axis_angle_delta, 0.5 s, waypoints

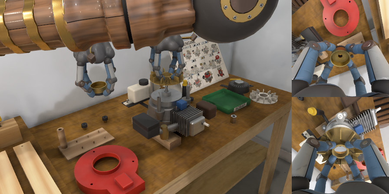R 615 -5 1004, 0 0 -100, -41 91 0, 43, tips 0 -31 178, 32 0 178, 0 32 178, -31 0 178. L 576 295 1028, 0 0 -100, -42 91 0, 45, tips 0 33 177, 33 0 177, 0 -32 177, -32 1 177. Base. Camera -173 508 1373, 79 -41 -45, -48 -88 -4

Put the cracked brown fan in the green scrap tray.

right position: 1.2 -18.2 -0.4; rotation: -0.07 -0.02 -1.00 1.6; gripper: 2.8; thumb: 0.0 2.4 -1.3; index: -3.5 0.0 -2.1; middle: 0.1 -3.5 -2.1; ring: 3.4 -0.1 -2.1
left position: 0.0 -0.1 0.1; gripper: 3.0; thumb: 0.0 -2.3 -1.2; index: -3.4 0.1 -2.0; middle: 0.0 3.4 -1.9; ring: 3.3 0.1 -1.9
base: 0.0 0.0 0.0
